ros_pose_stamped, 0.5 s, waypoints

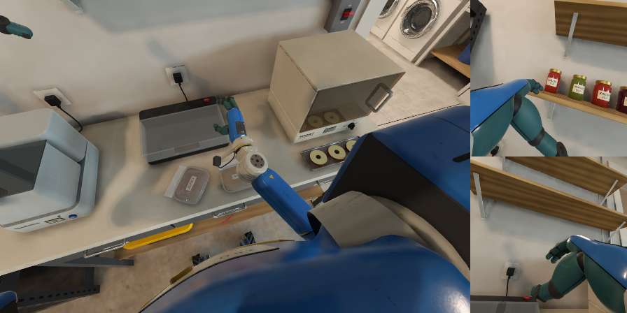R 544 -140 233, 86 27 -43, 51 -44 74, 63, tips 15 9 125, 21 86 126, 4 88 125. L 587 187 578, 64 -70 -32, -75 -49 -44, 96, tips 15 32 110, 21 -125 111, 4 -127 111. Camera 116 -25 688, 48 -20 -85, -38 -93 0
right_pose: {position: {x: 0.5445, y: -0.1397, z: 0.2326}, orientation: {x: 0.682, y: 0.500, z: 0.505, w: 0.171}}
right_gripper: {position: 0.0629}
right_thumb: {thumb_x: 0.0155, thumb_y: 0.0093, thumb_z: 0.1246}
right_index: {index_x: 0.0209, index_y: 0.0863, index_z: 0.1255}
right_middle: {middle_x: 0.0042, middle_y: 0.0881, middle_z: 0.1253}
left_pose: {position: {x: 0.5871, y: 0.1870, z: 0.5782}, orientation: {x: 0.645, y: -0.496, z: 0.573, w: 0.100}}
left_gripper: {position: 0.0960}
left_thumb: {thumb_x: 0.0153, thumb_y: 0.0322, thumb_z: 0.1099}
left_index: {index_x: 0.0211, index_y: -0.1251, index_z: 0.1107}
left_middle: {middle_x: 0.0039, middle_y: -0.1269, middle_z: 0.1109}

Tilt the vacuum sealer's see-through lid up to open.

right_pose: {position: {x: 0.5200, y: -0.0570, z: 0.1322}, orientation: {x: 0.674, y: 0.566, z: 0.383, w: 0.281}}
right_gripper: {position: 0.0441}
right_thumb: {thumb_x: 0.0154, thumb_y: 0.0179, thumb_z: 0.1244}
right_index: {index_x: 0.0209, index_y: 0.0757, index_z: 0.1252}
right_middle: {middle_x: 0.0042, middle_y: 0.0769, middle_z: 0.1251}
left_pose: {position: {x: 0.5747, y: 0.1738, z: 0.5353}, orientation: {x: 0.585, y: -0.608, z: 0.534, w: 0.056}}
left_thumb: {thumb_x: 0.0152, thumb_y: 0.0332, thumb_z: 0.1102}
left_index: {index_x: 0.0211, index_y: -0.1257, index_z: 0.1103}
left_middle: {middle_x: 0.0039, middle_y: -0.1258, middle_z: 0.1120}
